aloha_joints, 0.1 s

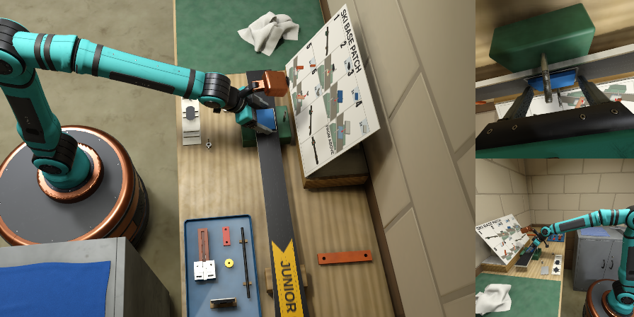R joints 44 4 105 12 29 -17, 637 -522 78, 56 -40 -73, 58 82 0, 88. Base. Camera 98 -1034 1247, 29 35 -89, 77 -64 0
[0.766, 0.075, 1.827, 0.215, 0.499, -0.304, 0.80, 0.000, 0.000, 0.000]

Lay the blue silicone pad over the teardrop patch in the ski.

[0.766, 0.072, 1.819, 0.211, 0.510, -0.299, 0.80, 0.000, 0.000, 0.000]
